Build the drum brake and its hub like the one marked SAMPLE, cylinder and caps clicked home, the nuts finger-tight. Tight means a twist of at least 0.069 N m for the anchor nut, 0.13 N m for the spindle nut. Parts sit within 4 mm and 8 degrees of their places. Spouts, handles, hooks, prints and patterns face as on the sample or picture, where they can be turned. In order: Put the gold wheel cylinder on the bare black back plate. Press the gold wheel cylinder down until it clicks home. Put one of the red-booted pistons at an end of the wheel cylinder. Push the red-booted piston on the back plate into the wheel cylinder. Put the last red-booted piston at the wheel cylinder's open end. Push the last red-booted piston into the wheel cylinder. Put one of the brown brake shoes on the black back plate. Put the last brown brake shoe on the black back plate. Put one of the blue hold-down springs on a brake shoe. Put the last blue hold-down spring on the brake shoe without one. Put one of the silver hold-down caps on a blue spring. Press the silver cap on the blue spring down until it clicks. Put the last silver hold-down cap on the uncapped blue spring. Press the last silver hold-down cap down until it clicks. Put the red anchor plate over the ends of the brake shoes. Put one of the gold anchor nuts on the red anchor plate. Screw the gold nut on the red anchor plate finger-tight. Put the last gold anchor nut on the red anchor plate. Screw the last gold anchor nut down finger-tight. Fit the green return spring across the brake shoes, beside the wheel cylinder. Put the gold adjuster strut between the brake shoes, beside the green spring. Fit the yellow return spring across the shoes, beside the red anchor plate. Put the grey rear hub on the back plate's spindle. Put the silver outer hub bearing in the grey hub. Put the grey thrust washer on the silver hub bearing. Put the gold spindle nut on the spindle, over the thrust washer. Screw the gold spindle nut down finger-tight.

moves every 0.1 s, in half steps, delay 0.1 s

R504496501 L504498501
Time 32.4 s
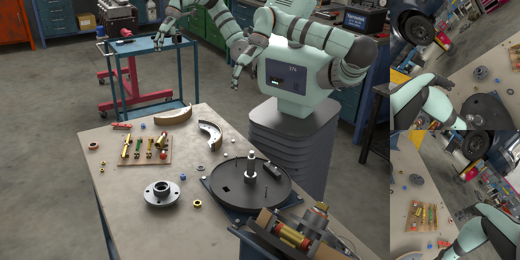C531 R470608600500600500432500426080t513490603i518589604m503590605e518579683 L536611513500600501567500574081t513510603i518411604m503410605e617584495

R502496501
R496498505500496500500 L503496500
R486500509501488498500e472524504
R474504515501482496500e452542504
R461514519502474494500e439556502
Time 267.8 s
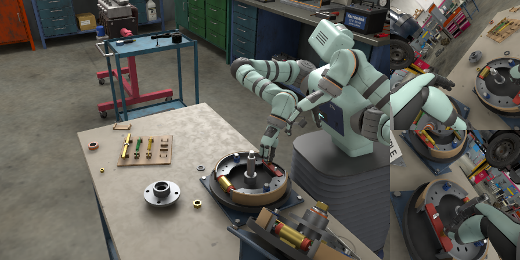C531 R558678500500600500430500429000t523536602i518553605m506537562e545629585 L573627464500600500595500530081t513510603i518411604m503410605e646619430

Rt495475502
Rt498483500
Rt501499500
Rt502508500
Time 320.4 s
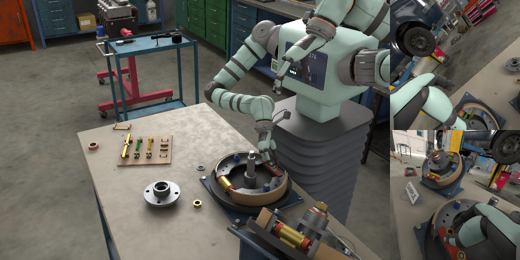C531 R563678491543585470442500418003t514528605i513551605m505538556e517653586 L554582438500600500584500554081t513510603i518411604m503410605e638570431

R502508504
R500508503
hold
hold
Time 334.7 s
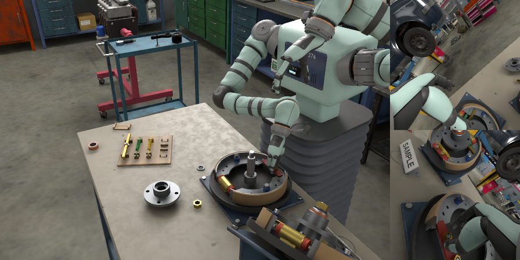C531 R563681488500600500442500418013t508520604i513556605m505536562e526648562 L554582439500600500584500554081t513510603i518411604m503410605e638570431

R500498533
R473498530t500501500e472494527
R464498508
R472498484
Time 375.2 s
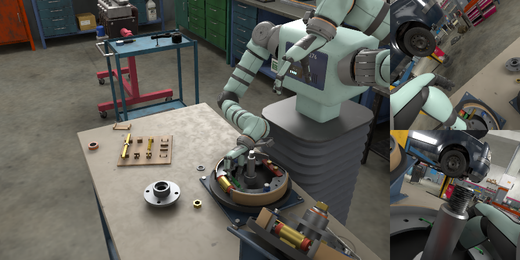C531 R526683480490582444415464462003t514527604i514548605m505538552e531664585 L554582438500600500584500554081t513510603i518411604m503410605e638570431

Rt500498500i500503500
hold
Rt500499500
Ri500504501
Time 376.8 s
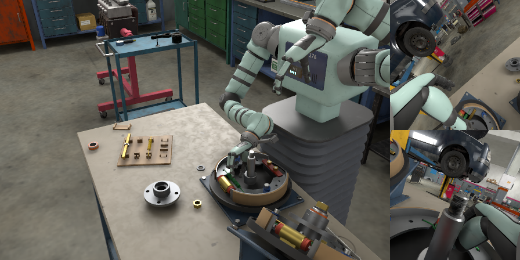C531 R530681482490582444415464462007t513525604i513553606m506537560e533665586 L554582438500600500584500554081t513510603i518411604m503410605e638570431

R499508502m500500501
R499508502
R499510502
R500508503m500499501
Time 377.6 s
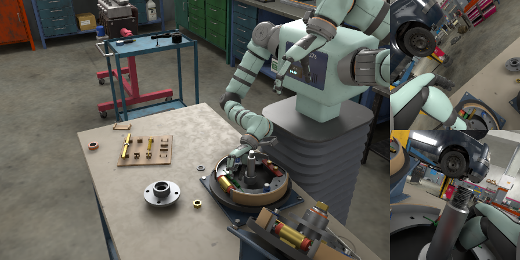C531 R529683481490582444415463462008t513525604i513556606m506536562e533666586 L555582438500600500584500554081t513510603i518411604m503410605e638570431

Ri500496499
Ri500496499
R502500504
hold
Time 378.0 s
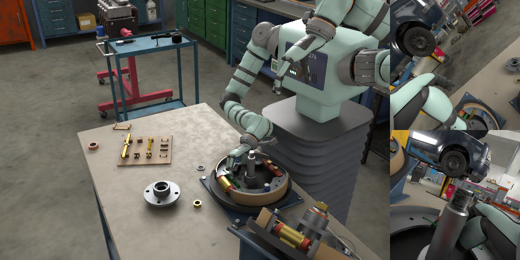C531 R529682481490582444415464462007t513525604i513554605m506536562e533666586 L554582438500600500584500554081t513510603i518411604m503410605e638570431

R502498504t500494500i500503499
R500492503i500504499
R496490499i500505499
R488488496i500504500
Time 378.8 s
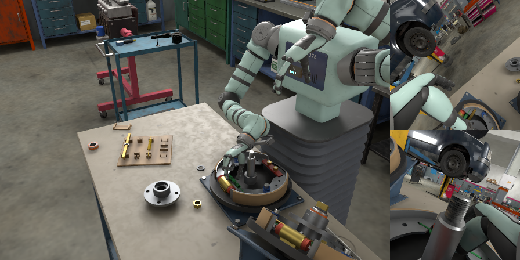C531 R526681479490583444415464462016t512519604i513560605m506536562e532664585 L554582438500600500584500554081t513510603i518411604m503410605e638570431

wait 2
R499496504
R496496502
R494494501
R494494501
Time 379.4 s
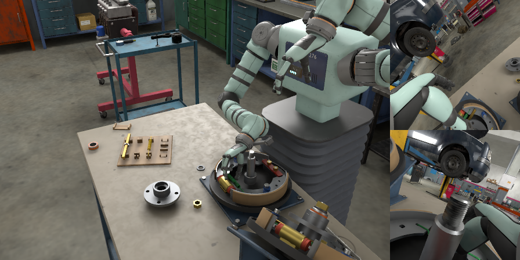C531 R525681479490582444415464462016t512519604i513560605m506536562e531664584 L554582438500600500584500554081t513510603i518411604m503410605e638570431

R494498501
R493502502
R493504502t500501500
R493506502
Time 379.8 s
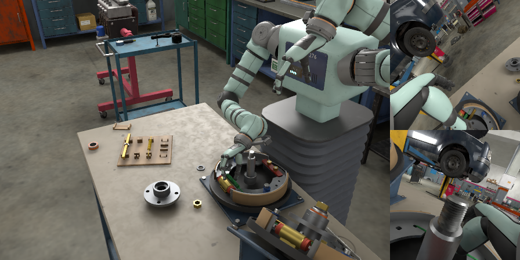C531 R524681479490582444415464462018t513518605i513560605m506536562e531664584 L554582438500600500584500554081t513510603i518411604m503410605e638570431

Rt499502500
Rt498503500
hold
Rt497503500
hold
R503502502t496504499
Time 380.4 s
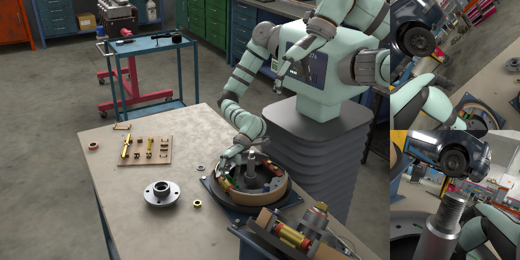C531 R523681479490582444415464462018t515518605i513560605m506536562e530663585 L555582438500600500584500554081t513510603i518411604m503410605e638570431

R512500507e503502500
R515498506t496503499
Rt498501500
Rt501499501
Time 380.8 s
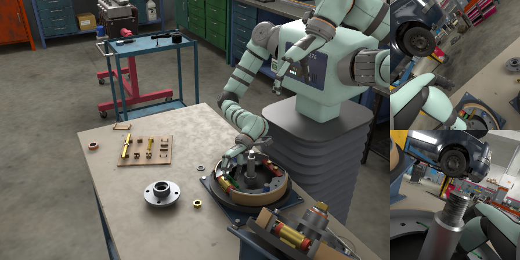C531 R525681479490583444415464462015t511521604i513561606m506536562e531664585 L554582438500600500584500554081t513510603i518411604m503410605e638570431

Rt502498501i500498500
Rt502498500
hold
R500494503t500501500i500496500
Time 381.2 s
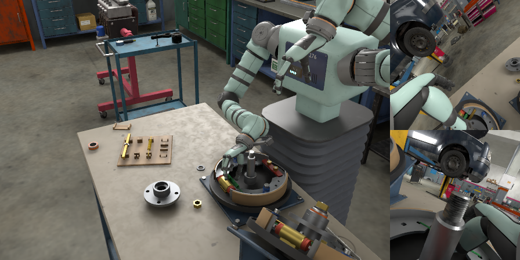C531 R525681480490582444415464462016t512519605i513561606m506536562e531664585 L554582438500600500584500554081t513510603i518411604m503410605e638570431

R500480503t500501500i500496499
R495466506i500498499
R470462527500504497500
R441468549500506497500i500501500e469488542
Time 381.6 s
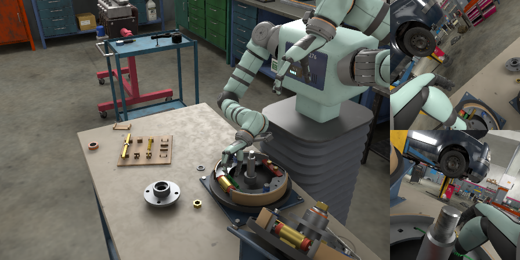C531 R524677480490583444414464462014t512520605i513557605m506536562e531664585 L554582438500600500584500554081t513510603i518411604m503410605e638570431

R425478561499508494500e460482557
R418488566498508493500e462480564
R416492569498510493500e465480566
R417494568499510494500e469476564
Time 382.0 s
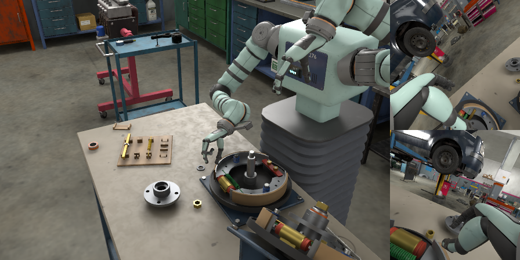C531 R507673494491582444411468468014t513520605i513558605m506536562e523661597 L554582438500600500584500554081t513510603i518411604m503410605e638570431

R417496565499510494500e472472564
R415496567498510496500e476468562
R417496568498510496500e479466562
R417498568499510494500e480464557
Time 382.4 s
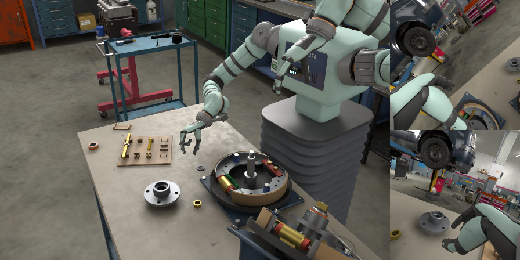C531 R488673508490582444407471475014t513520605i513558605m506536562e517655611 L554582438500600500584500554081t513510603i518411604m503410605e638570431

R415500567498508493500e483464552
R415500567496508495500e486464549
R417500568498510496500e488462543
R417500568498510496500e488464536
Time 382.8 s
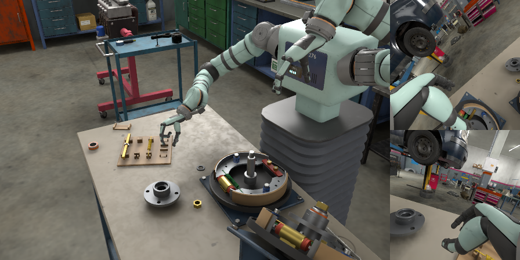C531 R469673522490582443405476482014t513520605i513558605m506536562e513646623 L554582438500600500584500554081t513510603i518411604m503410605e638570431

R415502567496510495500e489464532
R418504566496510495500
R418504566498510496500
R415506567499510494500
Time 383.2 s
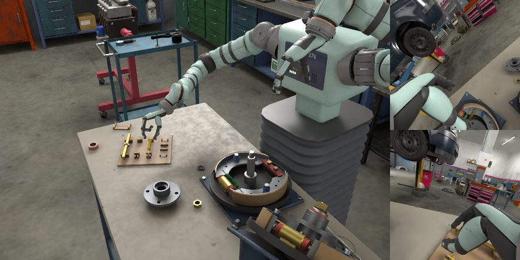C531 R450674537489581442403479489014t513520605i513558605m506536562e511638631 L554582438500600500584500554081t513510603i518411604m503410605e638570431

R417508565498510493500
R421510563496508495500
R429520559497508498500
R441530549498508499500
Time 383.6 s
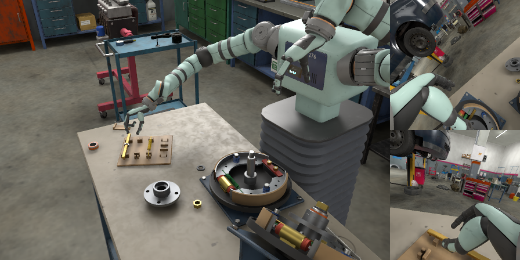C531 R432677551489580441401483496014t513520605i513558605m506536562e508632632 L554582438500600500584500554081t513510603i518411604m503410605e638570431

R467534528
R491530508
R502518501
hold
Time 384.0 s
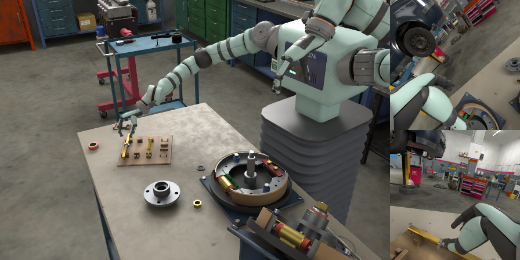C531 R425685556488580441401484498014t513520605i513558605m506536562e507632629 L554582439500600500584500554081t513510603i518411604m503410605e638570431

hold
hold
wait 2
R504496498
hold
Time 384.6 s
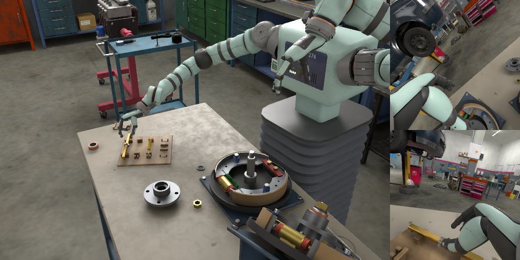C531 R426685556488580441401484498014t513520605i513558605m506536562e507632629 L554582439500600500584500554081t513510603i518411604m503410605e638570431

hold
hold
R501506498
R501518496501500498500
R501524496
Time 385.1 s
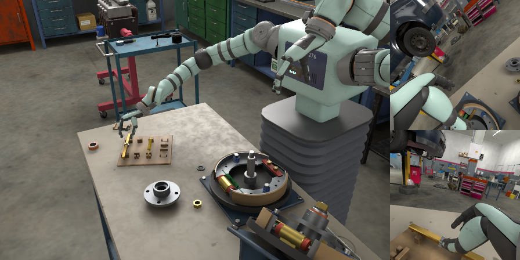C531 R426686555488580441401484498014t513520605i513558605m506536562e507633628 L554582439500600500584500554081t513510603i518411604m503410605e638570431

R502524497
R503522500
R502518501
hold
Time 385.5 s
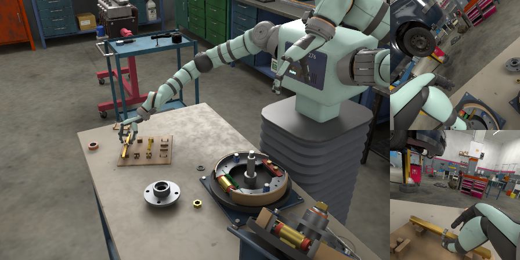C531 R426692554489580441401485498014t513520605i513558605m506536562e507636625 L554582438500600500584500554081t513510603i518411604m503410605e638570431

hold
hold
Rt500505500i500497500
hold
Rt500505500i500497500
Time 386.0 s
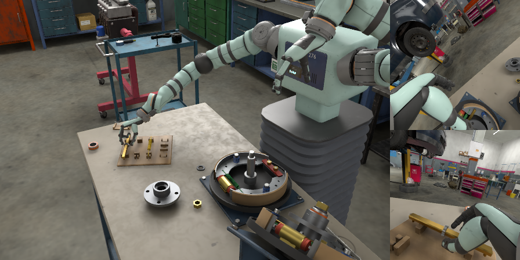C531 R425693555489580441401485498013t513521605i513557605m506536562e507636625 L554582439500600500584500554081t513510603i518411604m503410605e639570431

Rt500505500i500497500
Rt500504500i500497500
Rt500505500i500496500
Rt500505500i500496500
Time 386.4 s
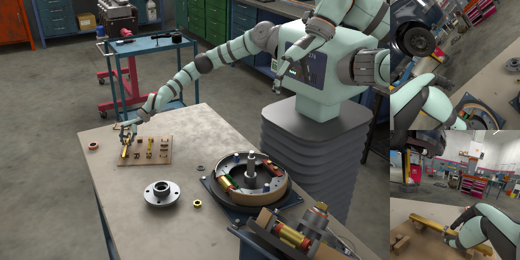C531 R425693554489580441401485498005t513527605i513553605m506536562e507636625 L554582439500600500584500554081t513510603i518411604m503410605e638570431

Rt500501500i500496500
Rt501507498i501494498m500500499
R503498500t501514494i502487495m500500497
Rt502520491i503482492
Rt502519492m500500497
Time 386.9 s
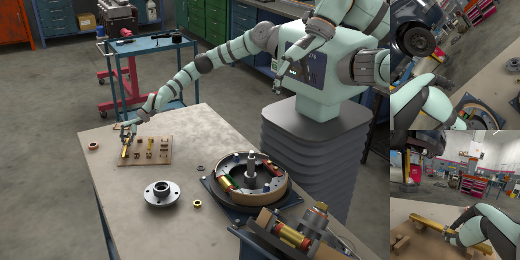C531 R425693554489580441401485498001t513530604i513551605m506536561e507636625 L554582439500600500584500554081t513510603i518411604m503410605e638570431

Ri504481492m500500497
hold
Rm500500497
hold
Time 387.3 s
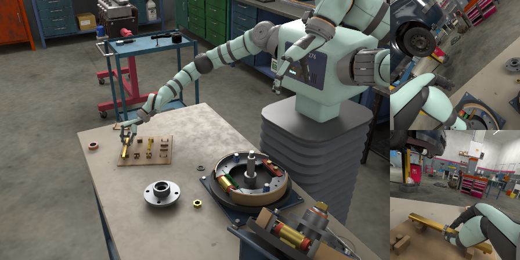C531 R425693554489580441401485498000t513531604i516550605m506537558e507636625 L554582439500600500584500554081t513510603i518411604m503410605e638570431

hold
R504478501t503519492m500500498
R512462494e497482518
R537458477500496500500t506519492m500501498e505492524
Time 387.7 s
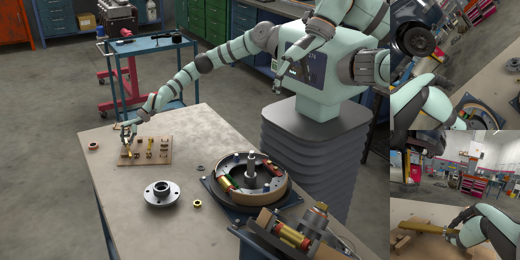C531 R426692554489580441401485498000t511531604i517550605m506537555e507636625 L554582438500600500584500554081t513510603i518411604m503410605e638570431

R565458459499492502500e516510525
R583464449499490502500t508518493m500501499e520518520
R587470443499490502500e518522509
R590474440499490502500t509519493e516526502
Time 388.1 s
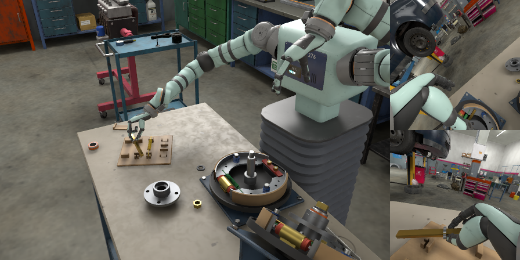C531 R438684547491580441401484494000t510532604i517550605m506538553e510637631 L554582439500600500584500554081t513510603i518411604m503410605e639570431

R590478440500490500500e514526495
R589482441500488500500e511526488
R589480441499488502500t509519492e510526483
R591480441499490502500e510526477
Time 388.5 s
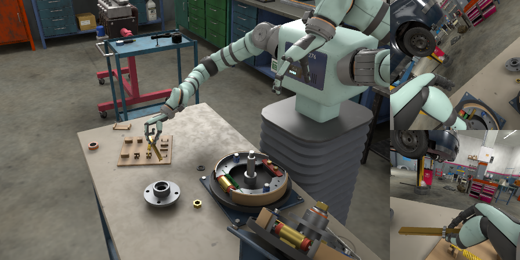C531 R457679533494580440402483487000t511531604i517550605m506538553e514643630 L554582438500600500584500554081t513510603i518411604m503410605e638570431

R591482441498490499500
R590482440498488499500
R590484440499488502500
R589484441499490502500
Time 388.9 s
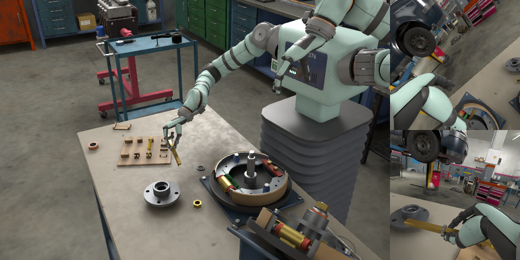C531 R477676520499580440404483479001t515531605i517550605m506538553e516649624 L554582438500600500584500554081t513510603i518411604m503410605e638570431

R589484441500490500500e511528451
R589486441500488500500e509524447
R591488441499488502500e517528443
R590488443499490502500e523528440
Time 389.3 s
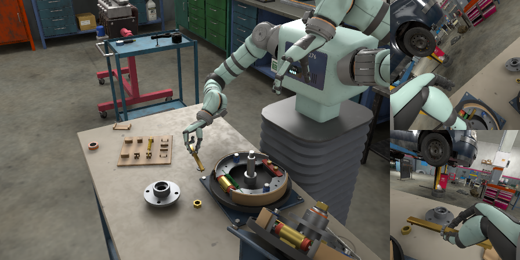C531 R496674507503580440406482472001t516530605i517550605m506538553e520656614 L554582438500600500584500554081t513510603i518411604m503410605e638570431

R590488443500490500500e525524436
R589492441500488500500e526522435
R587496443497488500500e529520437
R580506450497490500500e531518446
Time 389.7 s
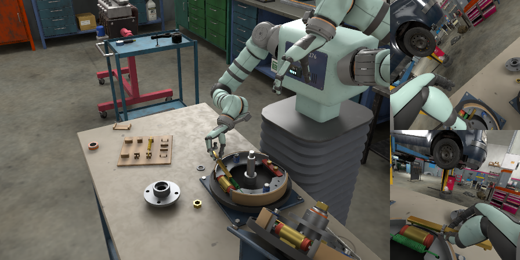C531 R516672493507580440409481464001t516530605i517550605m506538553e525662600 L554582438500600500584500554081t513510603i518411604m503410605e638570431

R565516459499492502500e527512458
R540526477e516506479
R514528495
R502518504
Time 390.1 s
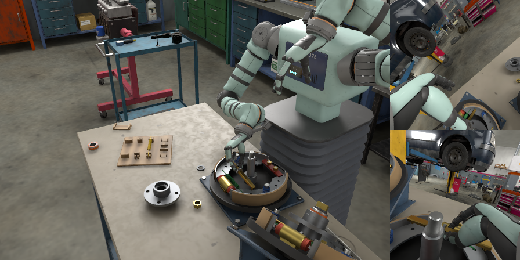C531 R530676484509580440411479460001t517530605i517550605m506538553e531665591 L554582438500600500584500554081t513510603i518411604m503410605e638570431

hold
hold
hold
hold
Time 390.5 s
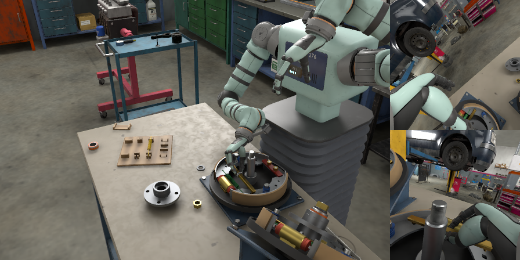C531 R530679484509579440411480459001t517530605i517550605m506538553e532666591 L554582438500600500584500554081t513510603i518411604m503410605e638570431

hold
R499496504
R498496506
hold
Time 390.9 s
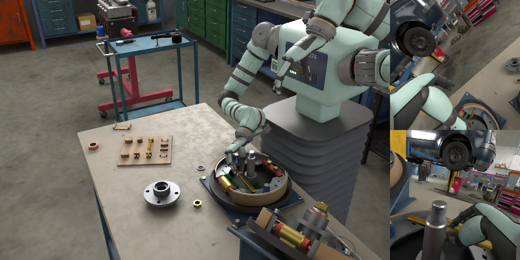C531 R530679484509579440411480459001t517530605i517550605m506538553e531666591 L554582438500600500584500554081t513510603i518411604m503410605e638570431

hold
hold
R499496504495500496500
R497498508488500489500
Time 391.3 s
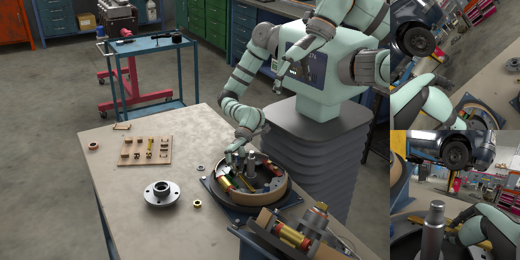C531 R530679484509579440411480459001t517530605i517550605m506538553e531666592 L554582438500600500584500554081t513510603i518411604m503410605e638570431

R497500508488500489500
R498504506492500494500
R500506503
R502508501
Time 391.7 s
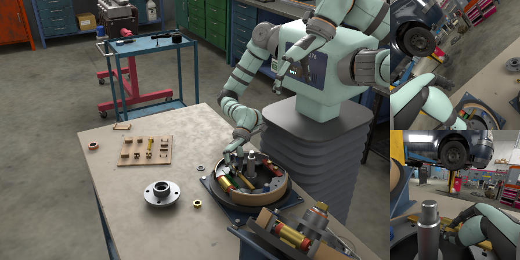C531 R529680485514574435410483461001t517530605i517550605m506538553e531666595 L554582438500600500584500554081t513510603i518411604m503410605e638570431

R500508503
R500508503
R502504504
hold
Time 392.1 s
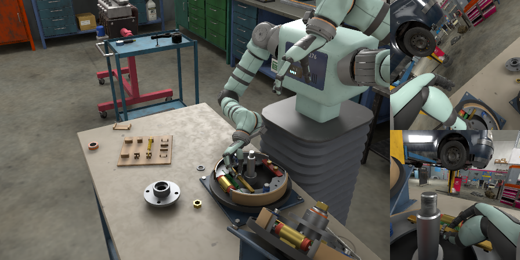C531 R530682485514574434410483461001t517530605i517550605m506538553e532667596 L554582438500600500584500554081t513510603i518411604m503410605e638570431

hold
hold
R500498503t502511496i499489496
Rt500501500i500499500
R500496503t500499500i500501500
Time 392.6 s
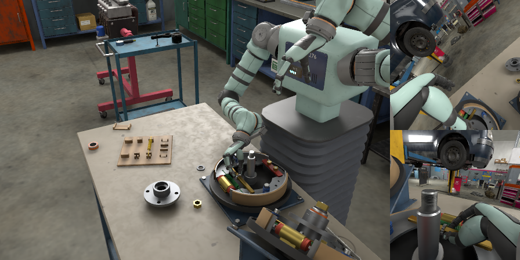C531 R530683485514574434410483461001t516530605i517550605m506538553e532667596 L554582438500600500584500554081t513510603i518411604m503410605e638570431

Rt501499500i501501500
Rt501498500i501502500
hold
hold
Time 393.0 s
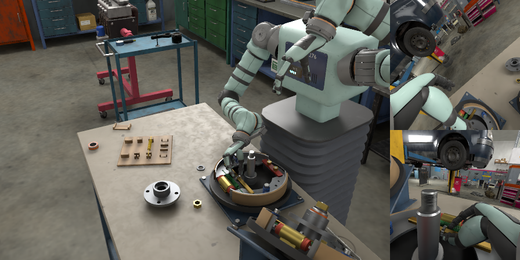C531 R530682485514574434410483461004t517528605i517552606m506538553e532667596 L554582438500600500584500554081t513510603i518411604m503410605e638570431

Rt499497500i499501500m500499503
Rt497498500i497500500m500500505
Rm500500505
Ri498500500m500500505
Rt499500500i498500500m500499504
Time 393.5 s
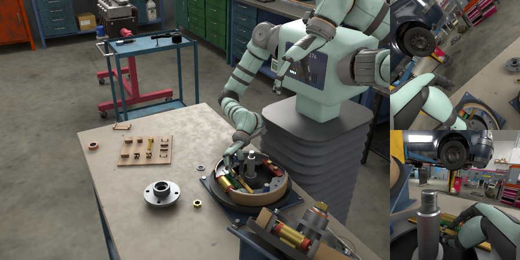C531 R530682485514574434410483461007t514525605i515553606m506537557e532667596 L554582438500600500584500554081t513510603i518411604m503410605e638570431

Rm500499503
R500488503t499501500i499499500
R500472503
R488462513504502495500e483488500
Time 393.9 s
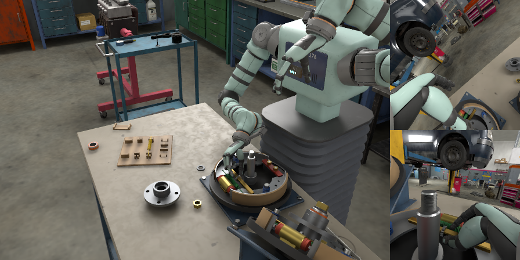C531 R530682485514574434410483461007t514525605i513553606m506536561e532667596 L554582438500600500584500554081t513510603i518411604m503410605e638570431

R462462534507506490500m499500501e469482514
R439468552511508486500e463478533
R426480562512508481500e461474543
R421488566513508480500e459468549
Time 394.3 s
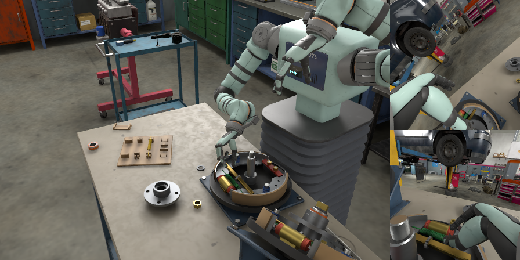C531 R522675491517576438407491464006t513526605i513553606m505536562e527663599 L554582438500600500584500554081t513510603i518411604m503410605e638570431

R420492567513510480500e460464550
R420494567513510480500
R421496566513510480500
R420498567511510478500
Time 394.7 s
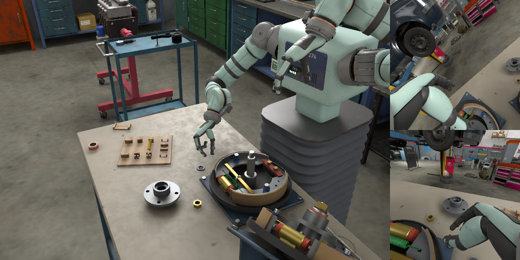C531 R505673506525579444405509470006t513526605i513553606m505536562e518656610 L554582438500600500584500554081t513510603i518411604m503410605e638570431

R420500567510510480500
R420500567510510480500
R421500566511510478500
R421502566511510478500
